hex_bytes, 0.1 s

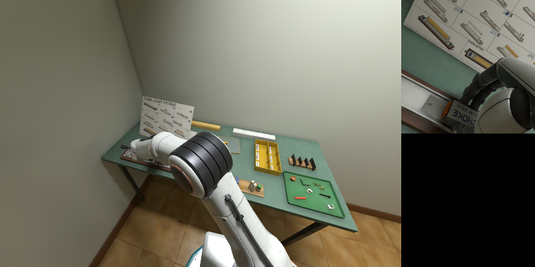R -272 701 550, -15 99 6, 29 -1 96, 31, tips 22 41 176, 33 93 178, 9 93 177, -14 61 80, -31 59 72. Base. Camera 751, 0 67 75, 100 0 0

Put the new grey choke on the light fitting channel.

8077F9813800800800E2A7F27C980F7FC8268027FE81680C800800800800800800800800800
